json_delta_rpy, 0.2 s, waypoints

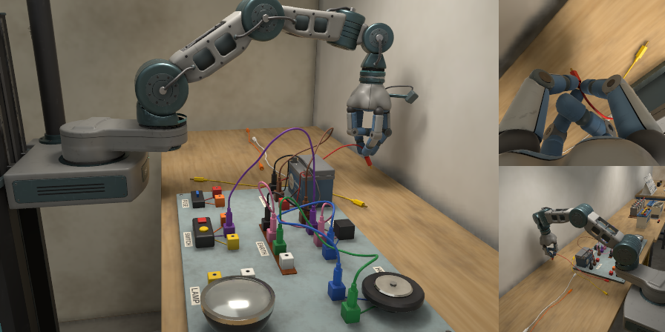R 707 -48 944, -7 -10 -99, -99 -8 7, 0, tips 0 -20 157, 10 0 157, 0 -23 109, -10 0 157. Base. Camera 250 -1026 1247, 16 93 -32, 99 -17 1

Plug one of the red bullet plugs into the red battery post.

{"arm": {"position": {"x": -5.5, "y": 50.3, "z": 84.9}, "rotation": {"roll": 2.7, "pitch": -7.4, "yaw": 17.0}, "thumb": {"thumb_x": 0.0, "thumb_y": 0.7, "thumb_z": -0.1}, "index": {"index_x": -2.8, "index_y": 0.0, "index_z": -1.4}, "middle": {"middle_x": 0.0, "middle_y": -0.4, "middle_z": 0.4}, "ring": {"ring_x": 2.4, "ring_y": 0.0, "ring_z": -1.2}}}
